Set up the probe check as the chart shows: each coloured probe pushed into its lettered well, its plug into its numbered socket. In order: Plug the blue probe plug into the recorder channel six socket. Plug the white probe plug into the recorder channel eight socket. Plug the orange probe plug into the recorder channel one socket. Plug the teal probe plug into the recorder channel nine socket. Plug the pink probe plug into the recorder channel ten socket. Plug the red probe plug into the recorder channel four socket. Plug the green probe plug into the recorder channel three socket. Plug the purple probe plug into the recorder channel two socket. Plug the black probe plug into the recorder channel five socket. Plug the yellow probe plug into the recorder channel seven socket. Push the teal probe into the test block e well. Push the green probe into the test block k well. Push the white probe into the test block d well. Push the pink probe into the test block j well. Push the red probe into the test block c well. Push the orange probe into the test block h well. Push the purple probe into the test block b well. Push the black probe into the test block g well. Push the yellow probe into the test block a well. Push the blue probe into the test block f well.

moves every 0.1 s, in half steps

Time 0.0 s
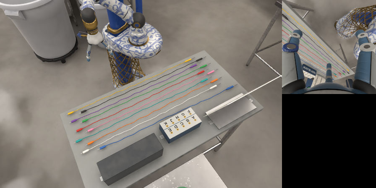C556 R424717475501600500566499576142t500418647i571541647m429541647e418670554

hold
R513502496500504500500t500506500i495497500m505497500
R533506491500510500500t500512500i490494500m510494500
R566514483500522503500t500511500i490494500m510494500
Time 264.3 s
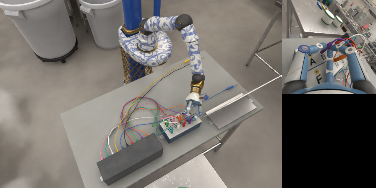C556 R555753378472525407404487526010t500483645i508509643m493508643e550681489

R497488497t500497500i503501500m498502500
R499490499t500497500
Rt500498500
Rt500499500
Rt500500501i505501502m494501502
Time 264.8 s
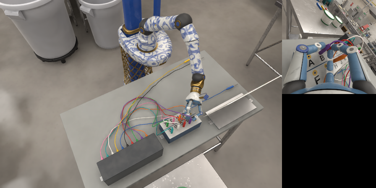C556 R555751378472525407404487526015t500480645i510510643m492510643e550680489

Rt500499502i506501503m492501503
Ri507501502m491501503
R500496503t500498501i505501502
R505480520503502497500m496501501
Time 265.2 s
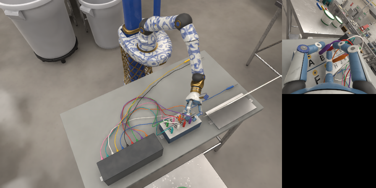C556 R555751378472525407404487526024t500479646i517511646m483510646e550679490

R513464543507504493500
R521458576515508486500i501500500
R526464601522514480500t500499500i502500500m498501501
R530478617528520474500
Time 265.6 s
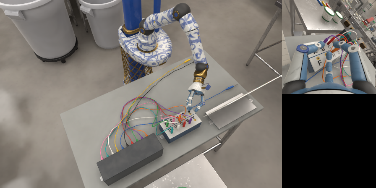C556 R559744392470536412405494530028t500478647i519511647m481511646e546667499

R531492624534522472500
R531500627537522469500
R531502627537524469500
R529504626537524469500
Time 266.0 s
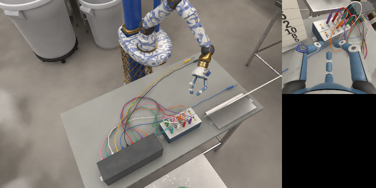C556 R566744419469562428410506544030t500477647i520511647m480512647e538657508

R529508626538524467500
R526510626537522469500
R528510624535522470500
R529514626532520473500
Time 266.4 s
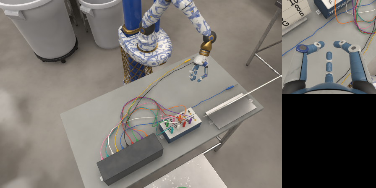C556 R572747446477583449420513559030t500477647i520511647m480512647e531650515

R528518624529518476500
R526520626528516477500
R528522624528516477500
R528524624526516478500
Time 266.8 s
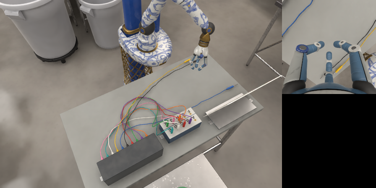C556 R578750469486593465428515568030t500477647i520511647m480512647e526647521

R528526624526516478500
R527526623526514478500
R524526614525514480500
R522526591520512484500
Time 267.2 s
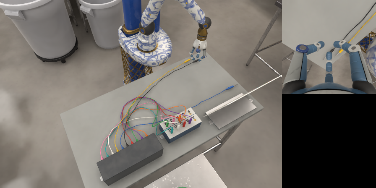C556 R585757498500599484439513578030t500477647i520511647m480512647e524645526

R517530566515508489500
R515534543509504495500
R513534526
R508522514
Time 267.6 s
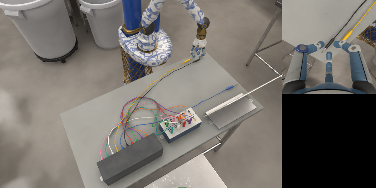C556 R589763508504599490443510581030t500477647i520511647m480512647e527646525

R503508506501500499500
hold
hold
R496518504
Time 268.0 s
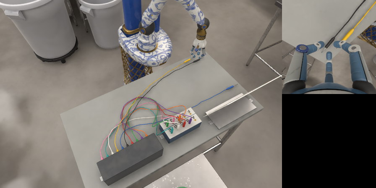C556 R589764509505599491443510581030t500477647i520511647m480512647e528647525

R491538508
R490548510
R491546511
R493540507
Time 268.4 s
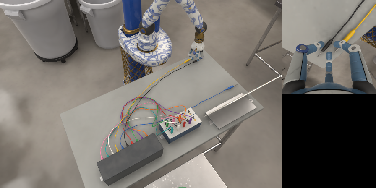C556 R587773511504599491443510581030t500477647i520511647m480512647e533649523

R497532503i499500500m501499500
R500520500t500504499i494497498m506496498
R500512500t500502500i498499500m502498500
R501508499t500505500i496498500m504497500
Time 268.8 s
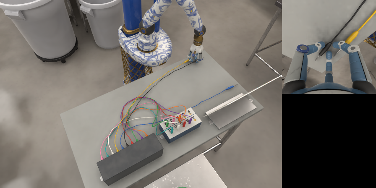C556 R587778511505599491443510581023t500480646i517510646m483510646e537651522

R500506497i497498501m503498501
R500506497t500504500
Rt500505500i496498500m503498500
Ri496498500m504498500
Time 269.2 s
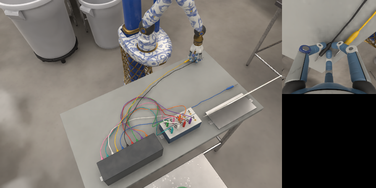C556 R587779511505599491443510581017t500483647i514508646m486508646e537651522

Rt500501499i498499499m501499499
Rt500510495i489493494m511493494
Rt500518490i479487486m521488486
Rt500523486i475485481m525485481
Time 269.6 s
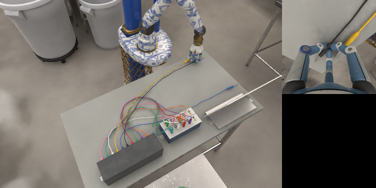C556 R587779511505599491443510581008t500485646i508507644m493506643e537651522

Rt500523486i480485484m518486485
Rt500523486i482484485m516485487
hold
Rt500522487i483483486m515484487
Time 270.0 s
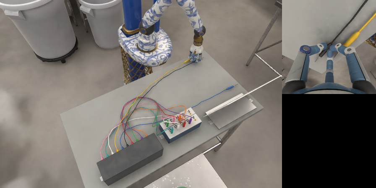C556 R587779511505599491443510581005t500486645i506507643m495507643e537651522

hold
R500488497499498501500
R500464494496498504500i484482485m514483486
R495440480488496511500t500523486
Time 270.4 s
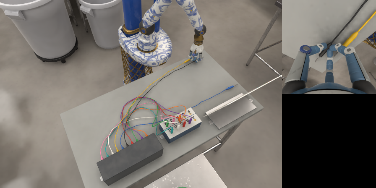C556 R587776510504599489442511581005t500485645i506507644m495506643e535650523

R487430457481492518500
R483428429474486524500
R477426404468484530500t500523487i485482486m513482487
R471424393462484533500
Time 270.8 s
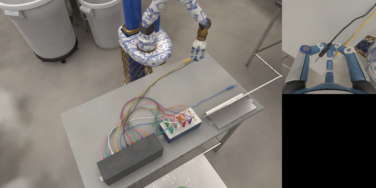C556 R583761496490596473434514573005t500485646i506507644m495506643e530647526

R472422390461484534500
R470426388461484534500
R468432386461484534500t500524486i486482487m512482488
R468438383459482535500
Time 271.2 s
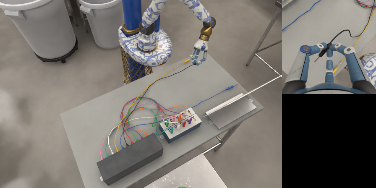C556 R577747476475583450424515563005t500485646i506506644m495506643e530647525

R465446380459482535500
R465456374461482534500i487481487m511482488
R464466373462484533500
R462478371463484531500
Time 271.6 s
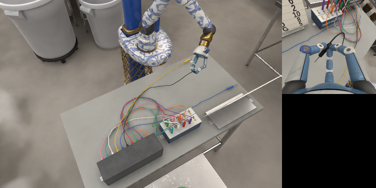C556 R568735446464556425413509548005t500485646i507506644m495505644e533650521

R461490370463484531500
R461498367463482531500t500524485i488481487m510482488
R460502365465482530500e544544454
R461504373466484528500i489481487m509482489
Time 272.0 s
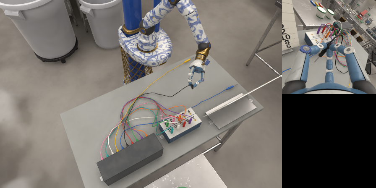C556 R559733418464528411407500538005t500485646i507506644m495505644e541657512

R465506383469484526500
R469510396474486522500
R471514410480488516500t500525485m508481490
R476522430487492512500i490481488
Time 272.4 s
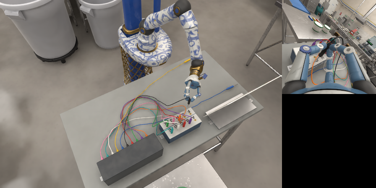C556 R553733398468507406406492532005t500485646i507506644m494505644e548668501

R485530451491494508500
R491528473
R495516488
R497506497499498501500
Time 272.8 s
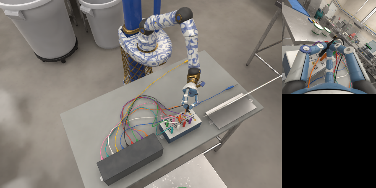C556 R550738389470501404405489529005t500485646i507505644m494505644e550674495

hold
Rt500525484i491480488m507481489
hold
hold
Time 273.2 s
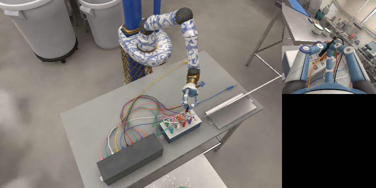C556 R550739389471500404405488529005t500484646i507505644m494505644e550675495

R499508501
R497516500500500497500
R496520496
R492520491
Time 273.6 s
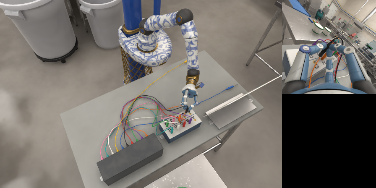C556 R550741388471500404405490529005t500484646i507505644m494505644e551676494

R495516494
R499512499
Rt500526484m506482490
R501502501
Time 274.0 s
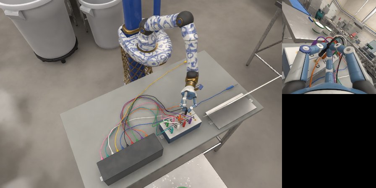C556 R549744388471500404405490529005t500484646i507505644m494505644e552679493

hold
hold
R501508501504500499500t500532478i487479485m511480487
R500516503509500497500t500535474i483477481m514478483
R499520501516502496500t500534475i483477480m515477482
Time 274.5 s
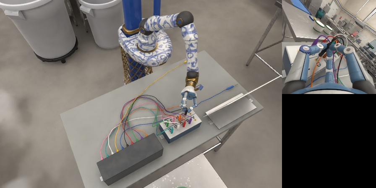C556 R550746388471503404405490528005t500485645i507505644m494505644e552678493

R500518500524502494500t500532477
R500516500529500493500i483476480
R500512500527500491500
R500520503519500494500
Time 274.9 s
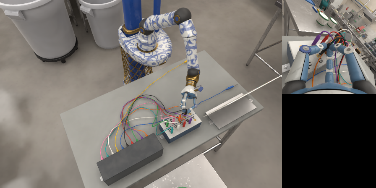C556 R549748388471520406404490528005t500485645i507505644m495505644e547673493

R501526501i484476481m513476482
R500530500
R500524500t500525484i485483486m512482486
Rt500509496i495494497m504494497
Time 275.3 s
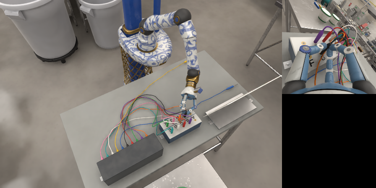C556 R550752388471523407404490527005t500485645i507505644m495505644e548675492

R499506501504498499500t500499500i501500500m499500500
R497502500t500498500i501500500m498500500
R499498499506500500500t500498500i501500499m498501500
R497492497t500498500i501500499m498502500
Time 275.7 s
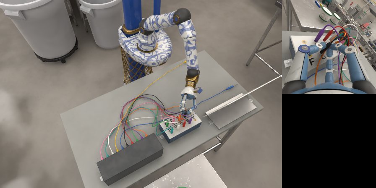C556 R550753388472525407404490526009t500483646i509507644m494506644e547674493

R499488499t500496500i506503500m494504501
Rt500494501i510504502m490504502
R500496500t500494501m490504502
Rt500498500i505502502
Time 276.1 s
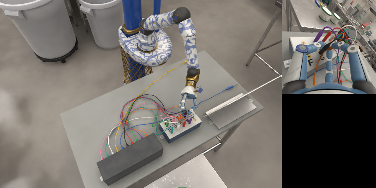C556 R549751388472526408404490526024t500477646i516510645m485510646e546673493

Rt500501500m496501500
Ri501500501m498500500
hold
R500496503
R505480520503502497500
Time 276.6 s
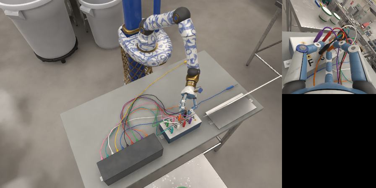C556 R549751388472526408404490526027t500478646i519511647m482511646e546672493

R511462544506504495500
R518456579516508488500
R522464603525512480500t500499500i501501500m498501500
R521478617535516473500
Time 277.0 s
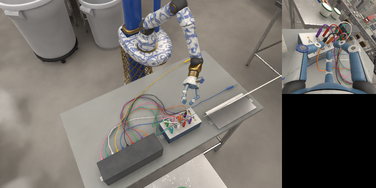C556 R553744403470538412405495530028t500477646i519511647m481511646e541661504

R521492625539518469500
R519502630541520468500
R519504630542522469500
R521506628544522468500
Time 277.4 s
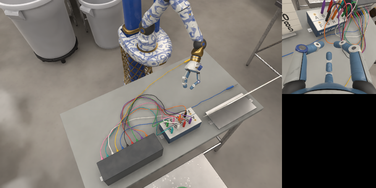C556 R557744430472566430410507542030t500477646i520512647m480512646e530650515

R521510628544520468500
R518514628541518470500
R518516628538516473500
R518520628535516476500
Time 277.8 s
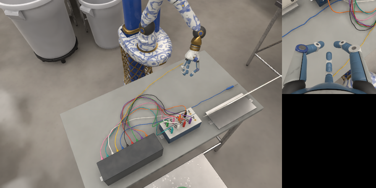C556 R562748457482587454418513555030t500477646i520512647m480512646e520644523

R518524628533516477500
R516526627533514477500
R516528627532514476500
R517528624531514477500
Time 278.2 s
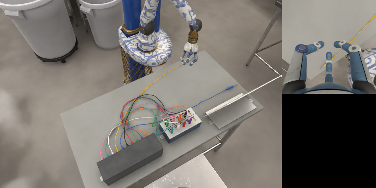C556 R566753485495597474426513566030t500477646i520512647m480512646e514642530

R515528617530514480500
R513530594523510484500
R513532570517506489500
R512534546510504493500
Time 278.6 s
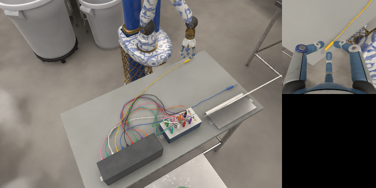C556 R569759503504599488432512572030t500477646i520512647m480512646e512641533

R512534527
R505522514
R503508506
hold
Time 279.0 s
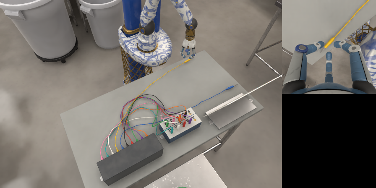C556 R571764509506599491433511573030t500477646i520512647m480512646e516642531

hold
R496520504500502500500
R491540508500506500500
R491548508500506500500
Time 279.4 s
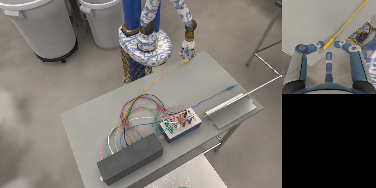C556 R571769510506599491434511575030t500477646i520512647m480512646e518643530

R493546507500506500500
R494538505
R497530503t500502500i498499500m501499500
R499520501t500503499i496497498m503498499
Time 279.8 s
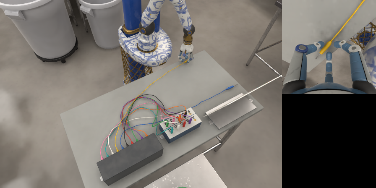C556 R570777511506599491436510576030t500477646i520512647m480512646e525645526

R500514497t500509496i488493494m511494495
R500508497t500503500i497498500m503499500
R501506499t500502502i499499502m501500502
Rt500495502i506503503m499501503
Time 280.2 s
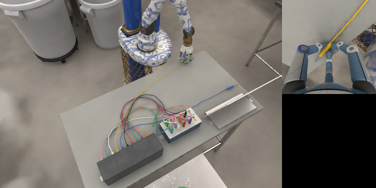C556 R570779510506599491436511576017t500482645i513508644m486508644e527646525

Rt500496501m500500502
Rm501499501
Rm501499501
Rm501498501
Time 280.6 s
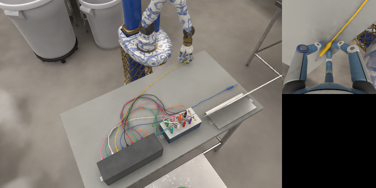C556 R570779511506599491436511576020t500478647i516509645m488508645e527646525

Rm502498501
hold
Rm502499501
Rm502499501
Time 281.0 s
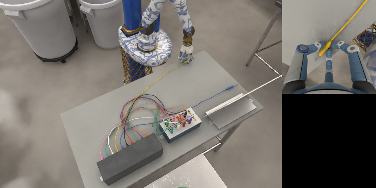C556 R570779511506599491436511576018t500478647i516509645m490506645e527646525

Rm502499501
Rm502499501
Rm502499501
Rm503498501
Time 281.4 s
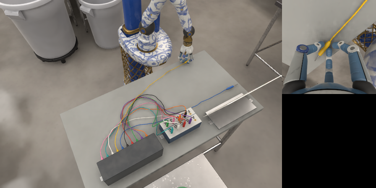C556 R570779511506599491436511576016t500478647i516509645m494504646e527646525

Rt500504499i498499500m503498499
Rt500513494i487493493m512493491
Rt500522489i477487485m520488482
Rt500522488i477487483m523486479
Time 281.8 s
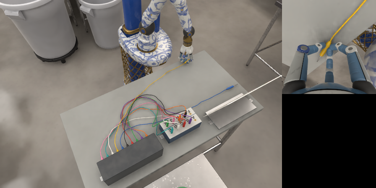C556 R570779510506599491436511576005t500482645i509505642m499503643e528646525

Rt500521489i481489486m521485481
Ri481490487
Rm520485482
hold
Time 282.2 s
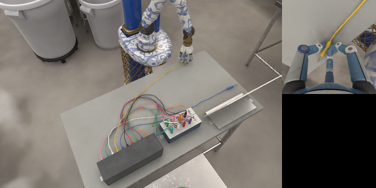C556 R570779510506599491436511576005t500483645i509505642m499504643e528646525

R500486497499500501500
R500462494496498504500
R502440479488496511500
R502430452480492516500
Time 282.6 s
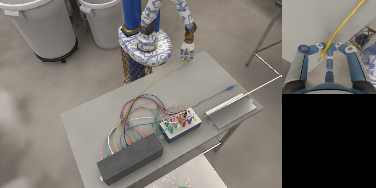C556 R570770507501599485434512574005t500483645i509505642m499504643e523644528

R503428424472490523500
R502426402466486528500
R504426390462486533500
R504426384459486532500
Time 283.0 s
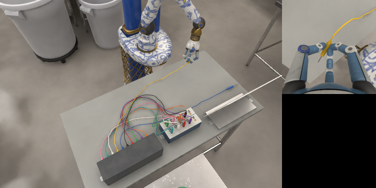C556 R570755486484591463425514565005t500483645i509505642m499504643e521644529

R503428383459486532500t500519490
R502432381459484532500
R503438377459484532500
R502446373456484532500
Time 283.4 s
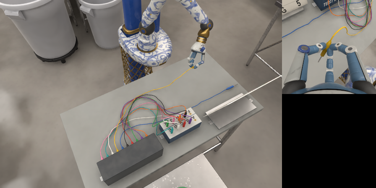C556 R569740461471573438416511553005t500483645i509505642m499504643e527646526

R502458370458484531500
R502468367461484531500
R501478363462486530500
R500488361462486530500
